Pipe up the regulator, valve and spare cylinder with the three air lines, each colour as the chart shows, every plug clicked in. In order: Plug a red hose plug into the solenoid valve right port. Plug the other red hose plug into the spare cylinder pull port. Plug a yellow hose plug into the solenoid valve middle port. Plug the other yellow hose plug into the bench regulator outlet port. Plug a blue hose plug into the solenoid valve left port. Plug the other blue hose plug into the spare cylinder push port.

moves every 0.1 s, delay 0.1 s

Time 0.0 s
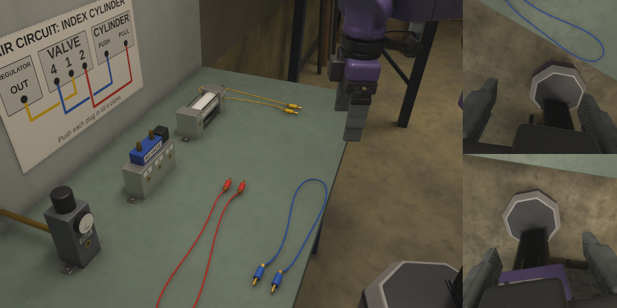C536 R608578495500600500507500600094e663534557 L551594404500600500507500600094e632534383

hold
B502500496
B506500485
B512500468
L498501502 B518499452
R498501503 B524499439
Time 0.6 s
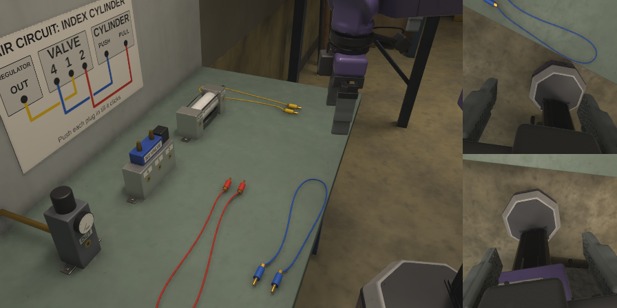C536 R607578501499600500514500599094e667534560 L544594414500600500514500599094e623534387

L498501504 B528498431
L499500503 B530498425
B530498422
B529498425
B527498430
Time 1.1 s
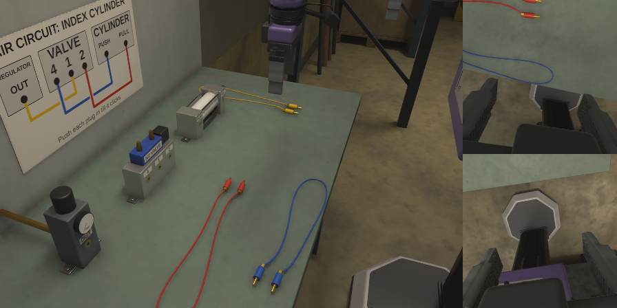C536 R606578522500600500537500593094e676534564 L524594452500600500537500593094e598534405

B524498439
B520499451
B514499467
L501499497 B507500483
R501499497 L501499495 B508500500
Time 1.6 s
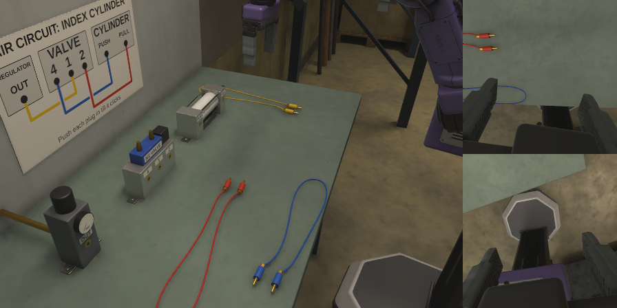C536 R609578538500600500553500585094e687534567 L515594484500600499553500585094e578534427

B519500517
B536501532
R493502502 B548502543
L491505503 B553502547
B549502543
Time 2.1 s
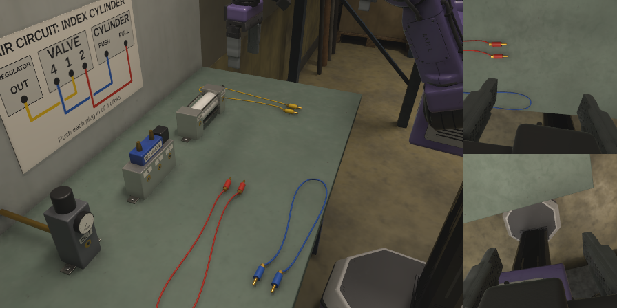C536 R586578540500600500543500590094e661534577 L499594476500600500543500590094e567534426

B538501533
B521500518
R508497498 L508496499
hold
hold
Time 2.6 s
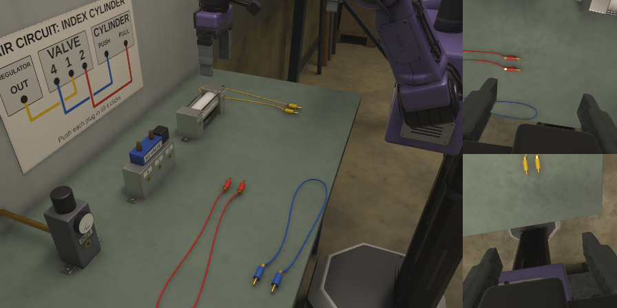C536 R573578539500600500538500593094e645534581 L490594470500600500538500593094e561534425

hold
hold
hold
hold
hold
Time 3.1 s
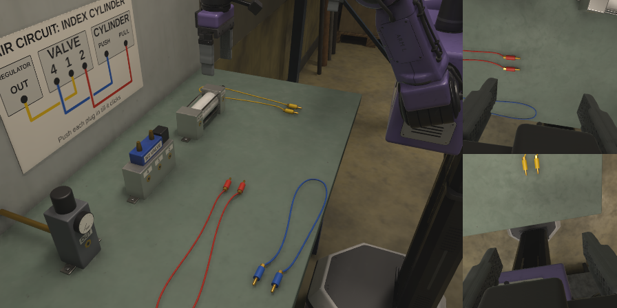C536 R573578540500600500538500593094e645534581 L490594471500600500538500593094e561534425

hold
L499500500
hold
hold
hold
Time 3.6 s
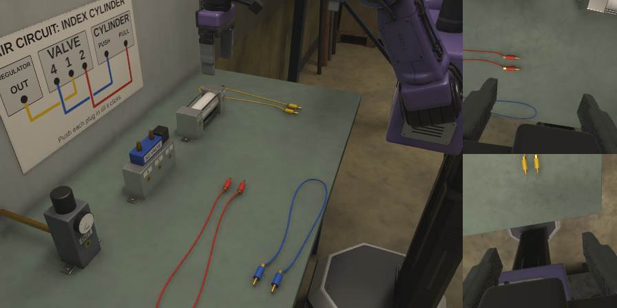C536 R573578540500600500538500593094e645534581 L490594471500600500538500593094e561534425

L501500500
L501504500500502499500
L501513500501507497500
L501525499502515494500e484512486
L503538499505523492500e475521478
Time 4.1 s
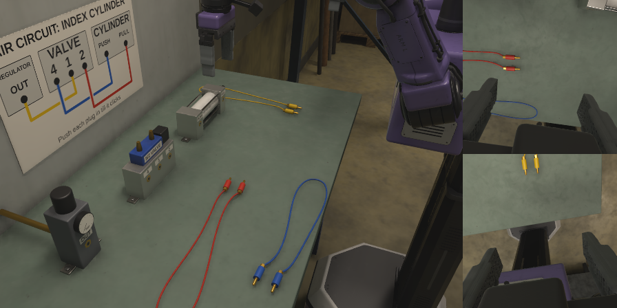C536 R574578540500600500538500593094e645534581 L491596471501600500541499591094e561534425

L505550498507530490500e468530469
L507559496511536490500e465539462
L509564494514541490500e464548455
L511565491518545492500e466556449
L511564487521546496500e472563445
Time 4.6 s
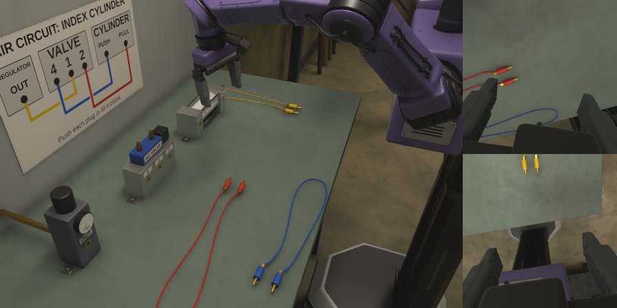C536 R573578540500600500538500593094e646534581 L494619469518598509578480559094e546550410

L509560482523545500500e482568441
L506556476524541504500e493570440
L503550469524538508500e504568441
L500544462522533512500e514563444
L498538457518528515500e523555448
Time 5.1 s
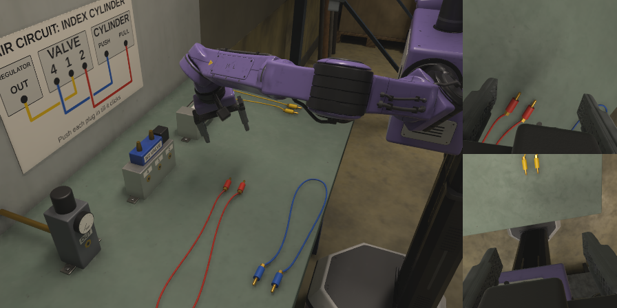C536 R573578540500600500538500593094e646534582 L496639462525594525596473506094e541571392

L497532454514523516500e528547454
L497526455510519516500e530537461
L497520459507515514500e528528469
L498514466504511512500e523521477
L499509476e517512485
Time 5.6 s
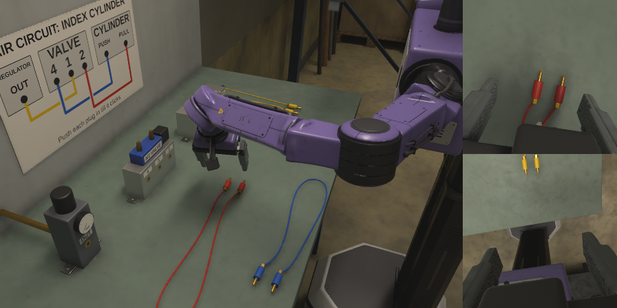C536 R573578539500600500538500593094e646534581 L495650445515592536596495474094e551589375

L499505487500503504500
hold
L500501499
hold
hold
L501504501500500500460
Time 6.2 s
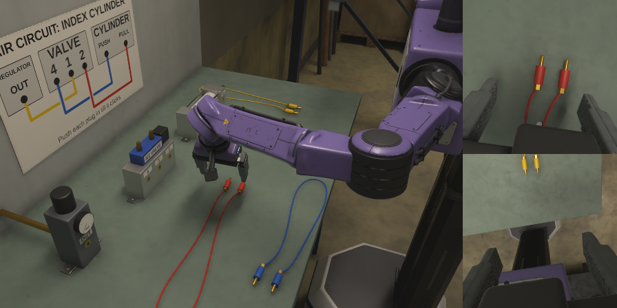C536 R573578540500600500538500593094e645534581 L494652440512593536595500470094e555592371

L501510503500500501460
L502517506500499501460
L503521508500499500470
L503522508
L503520507500499500500
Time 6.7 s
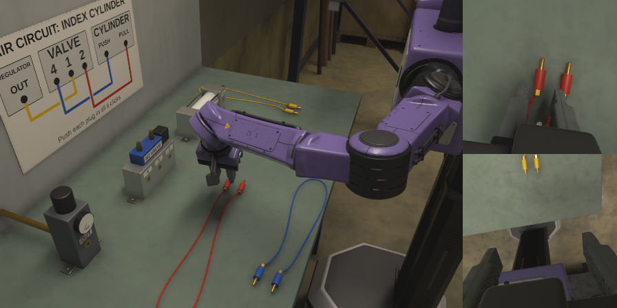C536 R573578540500600500538500593094e645534581 L495658442511593536596500471028e554592372

L502517505
L501514503
L501512502
L500511502
L500510501
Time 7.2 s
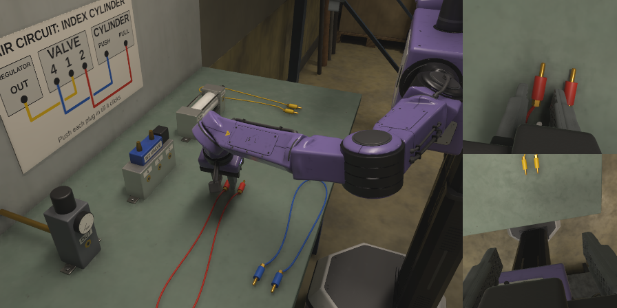C536 R573578540500600500538500593094e645534581 L496663444511593536596500471028e553593373

L500510501
hold
hold
hold
hold
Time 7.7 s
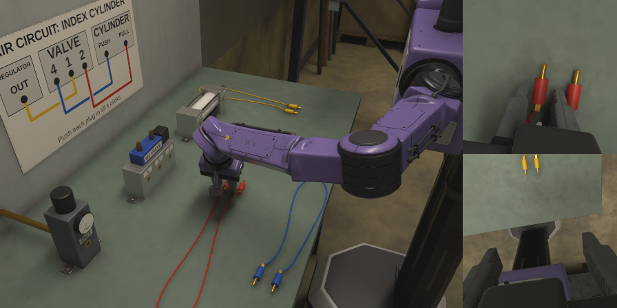C536 R573578540500600500538500593094e645534581 L495666444511593536596500471028e553593373

L501500500500500500472
hold
hold
hold
hold
hold
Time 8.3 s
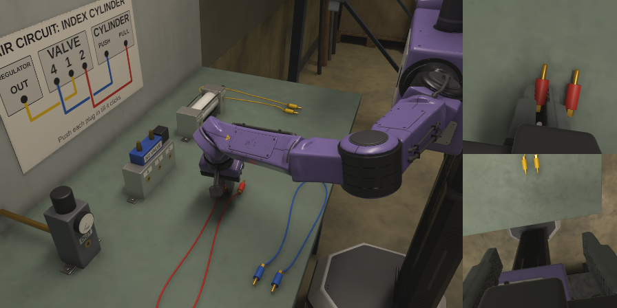C536 R573578540500600500538500593094e645534581 L496666444511593536596500471013e553593373

L499486501500496500500
L497472502500490500500
L494460504500477500500
L491457506500465500500
L486464510500455500500
L480473514501450500500
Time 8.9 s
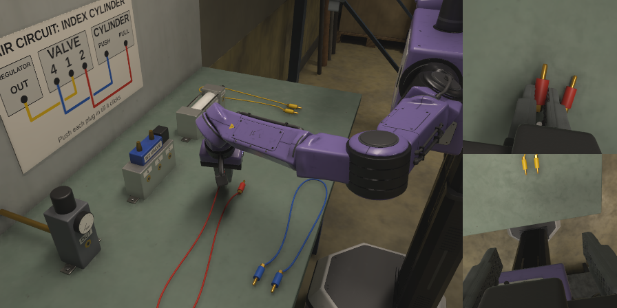C536 R573578540500600500538500593094e645534581 L494656445504593537599500490013e555592371

L474484518501449500500
L468493521501448500500e483492514
L465501523500448500500e475490522
L463505525500449500500
L464508524500453501500
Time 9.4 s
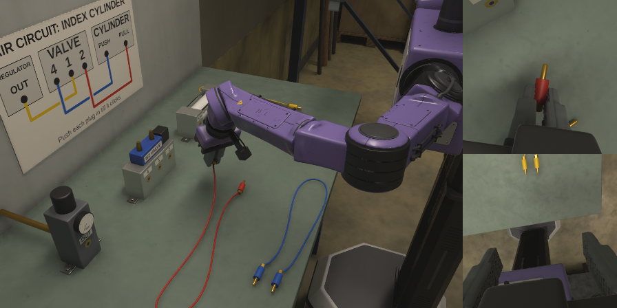C536 R573578540500600500538500593094e645534581 L483650452478593529580500560013e550588376

L466510522501458501500
L469512517501467501500
L474512513501475501500
L482509508500485500500
L490506504500492500500
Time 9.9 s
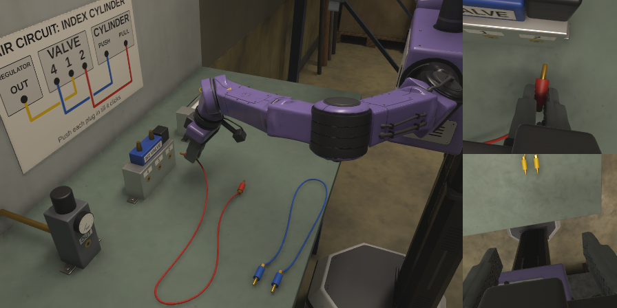C536 R573578540500600500538500593094e645534581 L471654460466593516542499591013e540584388

L496502501
hold
hold
hold
L495502499501500503500
L490503497501500505500
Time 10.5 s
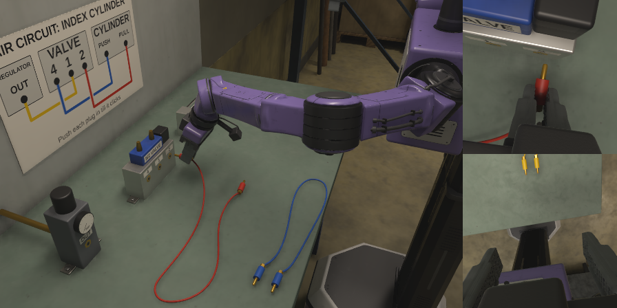C536 R573578540500600500538500593094e645534581 L469655460466593515538499592013e540584389

L487504498501500505500
L486502500
L487501503
L488500504
L488500505
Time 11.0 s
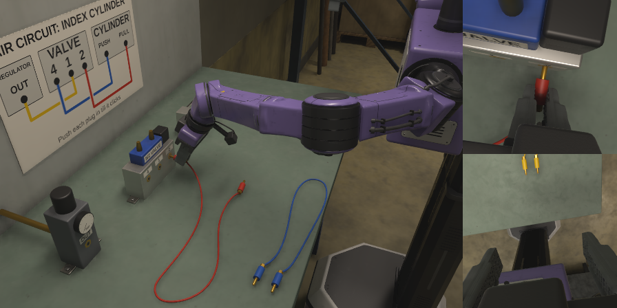C536 R574578539500600500538500593094e645534581 L465656460462591516538500592013e539584390

L486499506e494504509
L484500506
L484500506
L484501506
L486501506
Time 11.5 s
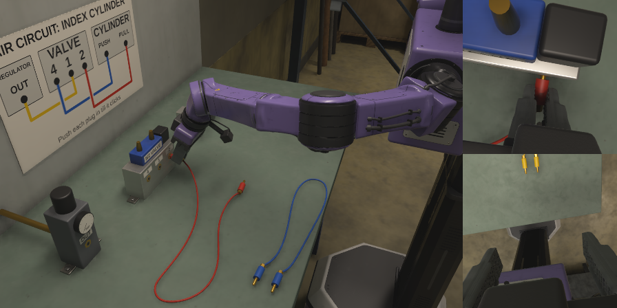C536 R575577539499600500538500593094e646534581 L462655461463592515539500592013e537585393

hold
hold
hold
L495501502
L500501500
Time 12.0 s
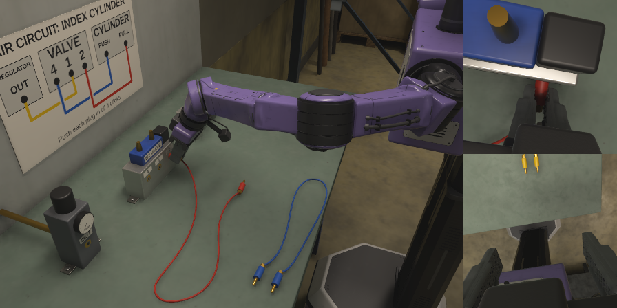C536 R575577539499600500538500593094e645534581 L462655461463592515538501592013e537585394

L502501499
L503501499
hold
hold
hold
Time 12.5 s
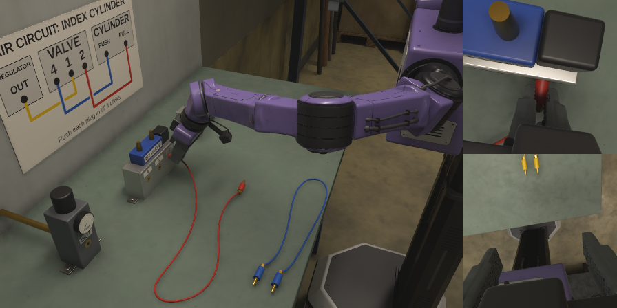C536 R573578540500600500538500592094e646534581 L462656461461591516538500592013e538585392

L503501499
L503501500
hold
hold
L502501500
L501501500500500499515
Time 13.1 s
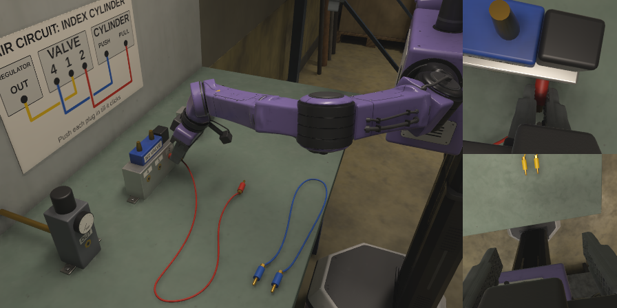C536 R573578540500600500538500593094e645534581 L462656461461591516538500592013e538585391

hold
hold
hold
L499500500
hold
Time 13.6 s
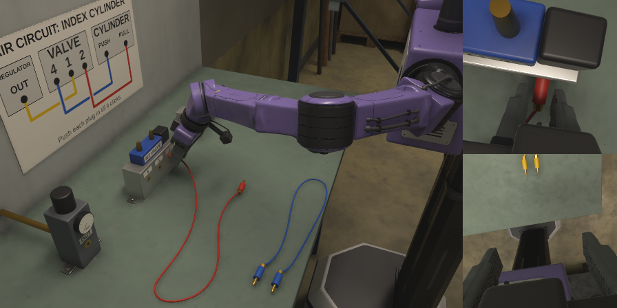C536 R573578540500600500538500593094e646534581 L462656461461591516538500592028e538585392

hold
hold
L506488498
L513478495500503500500
L523472489500514500500
L532474483499526499500
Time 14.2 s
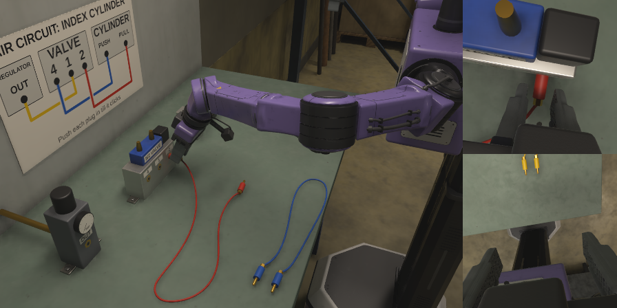C536 R573578540500600500538500593094e645534581 L465651460462591517541500591028e540584388

L539483478499538499500
L543491476499545499500
L544499475499548498500
L545504475499549498500
L545507475499549498500
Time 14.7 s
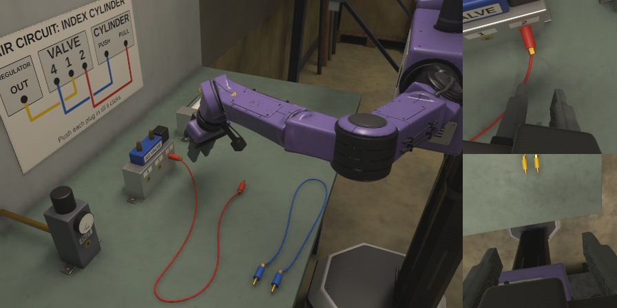C536 R573578539500600500538500593094e645534581 L479647452475592531579501561028e550587376

L545509475499549499500
L544510476499549499500
L543510476499547499500
L538509479499542499500
L532508482499535500500
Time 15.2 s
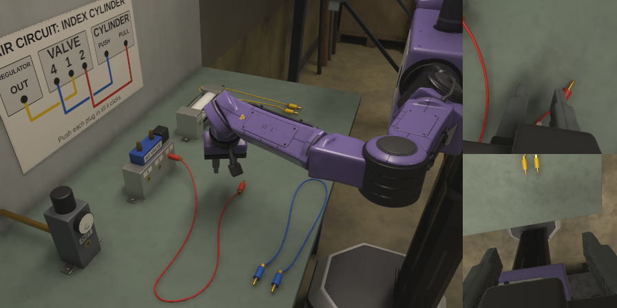C536 R573578540500600500538500593094e645534581 L495650442499592538600500502028e559593368

L524506487499526500500
L516504491499518500500
L509502495
L504501498499505499500
L502501499
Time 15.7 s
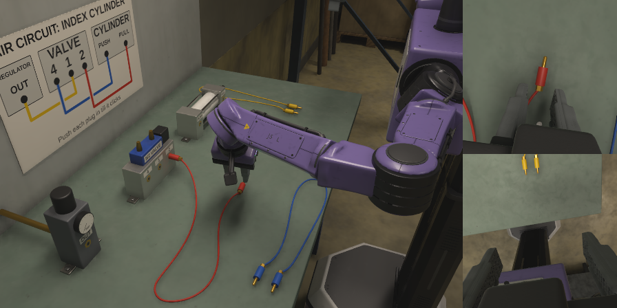C536 R573578540500600500538500593094e645534581 L503652438510593536596501473028e563595366

hold
hold
hold
L502512505
L503523509501500500500
L504531512
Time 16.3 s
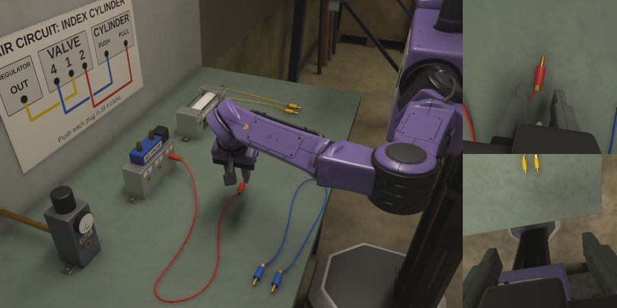C536 R573578540500600500538500593094e645534581 L504654438511593535596500472028e562594366

L503531511
L502527508
L502523505
L501515502
hold
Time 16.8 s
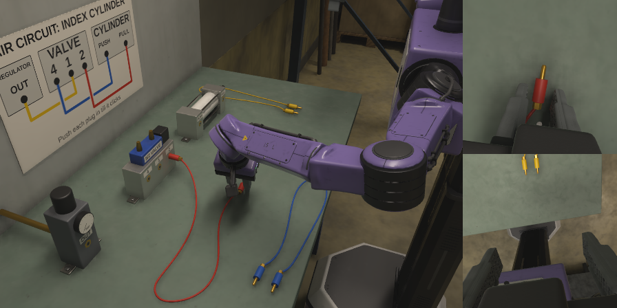C536 R573578540500600500538500593094e646534581 L505664442511593536596500471028e560594368

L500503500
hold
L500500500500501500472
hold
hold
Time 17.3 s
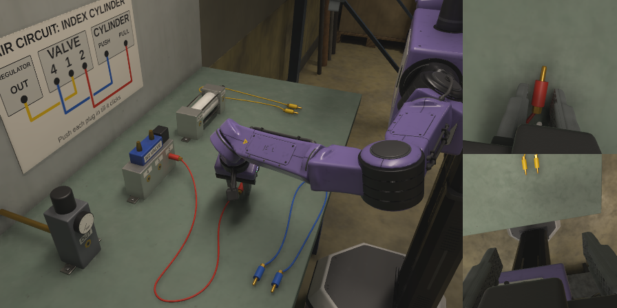C536 R573578540500600500538500593094e645534581 L505666442511593536596500471014e560595368

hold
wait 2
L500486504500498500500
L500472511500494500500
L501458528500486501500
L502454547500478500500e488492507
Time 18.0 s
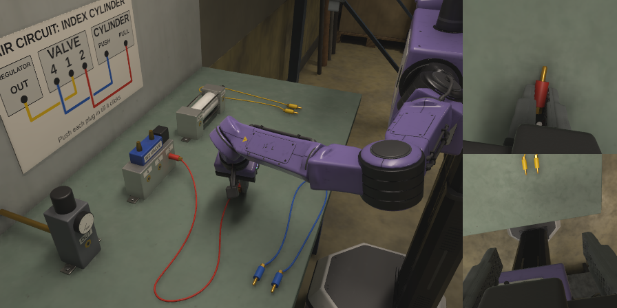C536 R573578540500600500538500593094e645534581 L505662443510593537597500474014e560594368

L503460566500471500500
L502471578500467500500
L502485584501466500500
L502495587501466500500
L503501588501467501500e453474560
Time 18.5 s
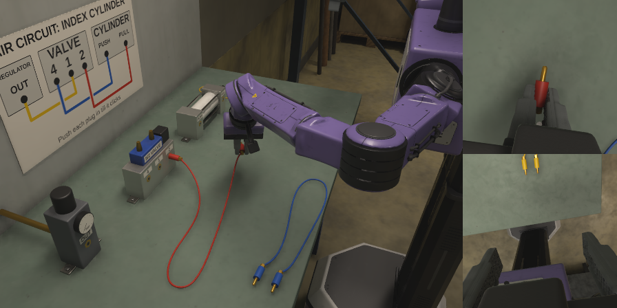C536 R573578540500600500538500593094e645534581 L505649466497593537600500508013e551589375

L504503588501467501500e454475572
L504504588501467501500
L503504588501467501500
L503505588501467501500e475476596
L502505587501467501500e484483600
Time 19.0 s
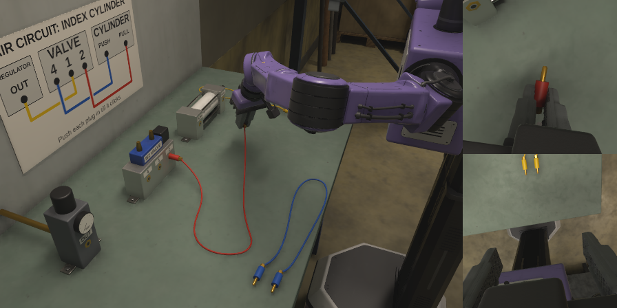C536 R573578540500600500538500593094e645534581 L506650499481593532587500550013e534578402

L502505585501468501500e494489601
L502504581501469501500e504493598
L499505570501472501500e510499586
L495506557501475501500e513505572
L489509539501478501500e511511553
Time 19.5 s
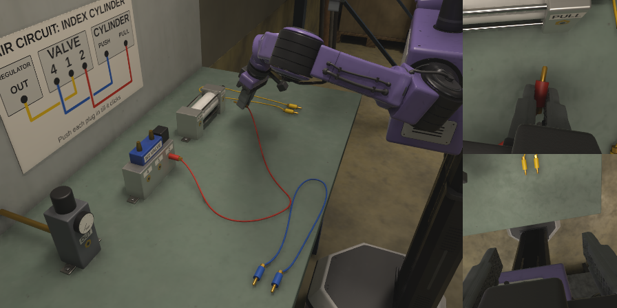C536 R573578540500600500538500593094e645534581 L507652531470593521559501581013e531574440

L484510524501482501500
L485508512501487501500
hold
hold
hold
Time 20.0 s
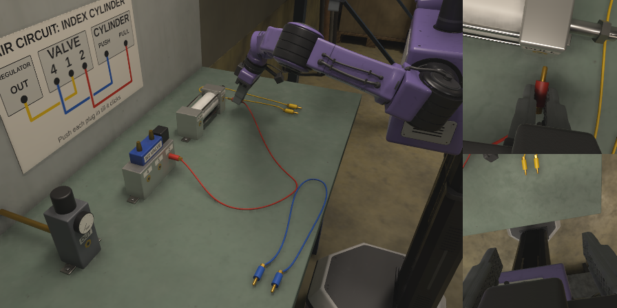C536 R573578540500600500538500593094e645534581 L503655542465593514538500592013e535577456

hold
hold
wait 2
L495500498500501500500
L490500496500501499500
L487500497
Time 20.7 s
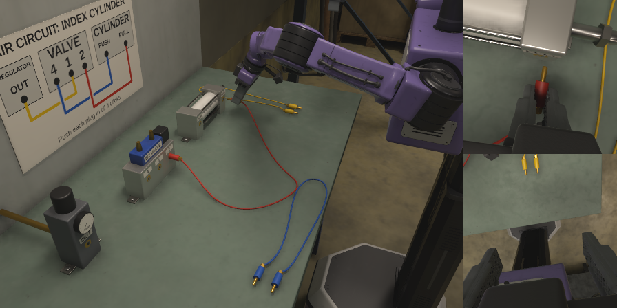C536 R573578540500600500538500593094e645534581 L502655542465592514538500592013e535577456

L487500500
L488500503
L489500505
L488500505
L486500505
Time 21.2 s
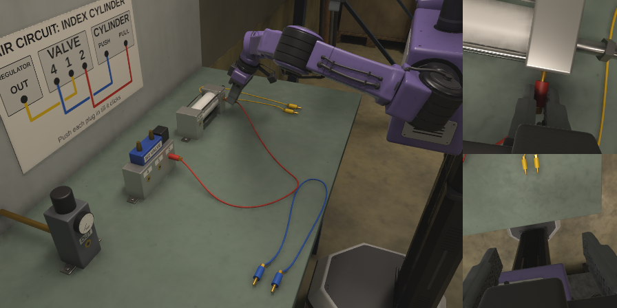C536 R574578539500600500538500593094e645534581 L498655542466593514539500592013e534579456

L485500506
L485500506
hold
L486501505
hold
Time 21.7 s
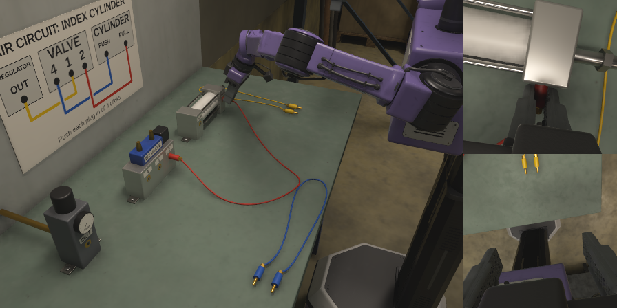C536 R574577539499600500538500593094e646534581 L496655543467593514539500592013e535581458

hold
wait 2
L495500502
L499500500
L501500499
L502500499e498498494
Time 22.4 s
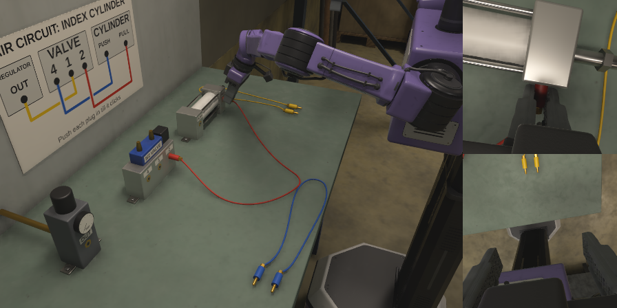C536 R574578539499600500538500593094e646534581 L496655543467593514539500592013e535581458

L503500499
hold
hold
hold
L501500499500500500500
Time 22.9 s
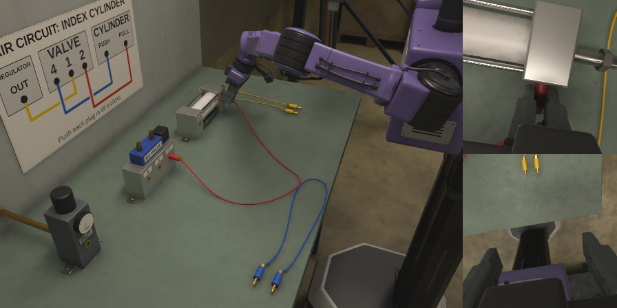C536 R573578540500600500538500593094e645534581 L496656543465593515539500592013e534580457

L500500499500500500514
hold
hold
hold
hold
hold
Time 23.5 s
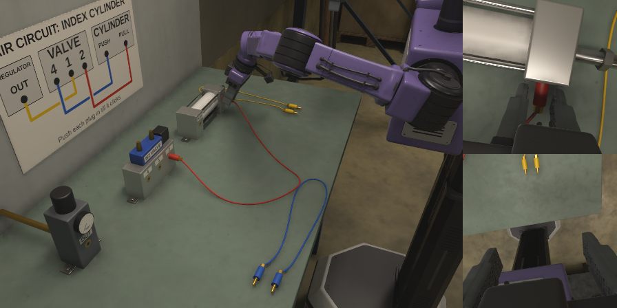C536 R573578540500600500538500593094e646534581 L496656543465593515539500592027e534580457

L500499500
hold
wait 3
L507487498500502500500
L513476496500506500500
L520473496500519500500
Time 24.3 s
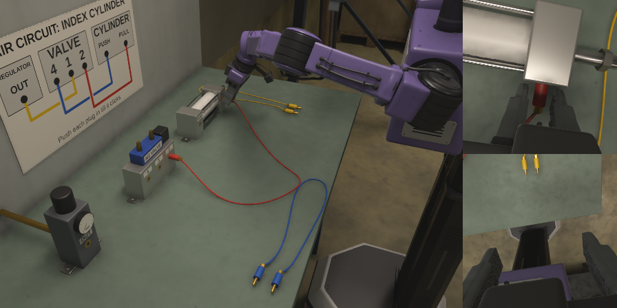C536 R573578540500600500538500593094e645534581 L496655543465593515539500592027e534580456

L523478497500533500500e491494470
L526487499500545500500e488506466
L525491501500551500500e487515467
L525495502500553500500e489519471
L525497502500554500500e490524478
